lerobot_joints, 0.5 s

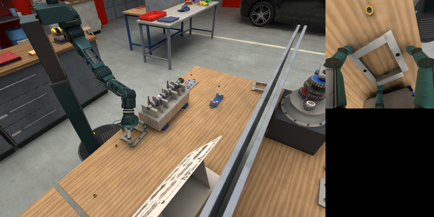R joints 79 51 41 -30 -65 -129, 142 -598 21, 0 1 -100, 57 82 0, 140, tips 0 -79 153, 67 39 153, -68 39 153. Torso joints 650. Base. Camera -35 -1304 799, 37 67 -65, 85 -52 -6
{"j1.pos": 79.3, "j2.pos": 51.1, "j3.pos": 41.1, "j4.pos": -30.1, "j5.pos": -65.2, "j6.pos": -128.7, "grip.pos": 95, "thumb_x.pos": 0.0, "thumb_y.pos": -78.6, "thumb_z.pos": 153.0, "index_x.pos": 67.5, "index_y.pos": 39.0, "index_z.pos": 152.7, "middle_x.pos": -68.1, "middle_y.pos": 39.3, "middle_z.pos": 152.9, "t1.pos": 650.3, "forward.pos": 0.0, "left.pos": 0.0, "turn_left.pos": 0.0}

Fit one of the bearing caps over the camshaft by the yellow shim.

{"j1.pos": 79.3, "j2.pos": 51.2, "j3.pos": 39.4, "j4.pos": -30.5, "j5.pos": -63.8, "j6.pos": -127.8, "grip.pos": 89, "thumb_x.pos": 0.0, "thumb_y.pos": -78.1, "thumb_z.pos": 152.8, "index_x.pos": 59.0, "index_y.pos": 33.9, "index_z.pos": 152.6, "middle_x.pos": -66.0, "middle_y.pos": 37.5, "middle_z.pos": 152.6, "t1.pos": 650.3, "forward.pos": 0.0, "left.pos": 0.0, "turn_left.pos": 0.0}
